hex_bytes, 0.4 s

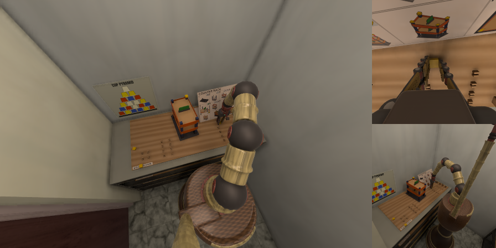R 331 1020 660, -1 100 0, 98 1 22, 25. Base. Camera 1054, 0 85 53, 100 0 0

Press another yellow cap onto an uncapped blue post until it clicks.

8047F86C1800800800FE9800800800
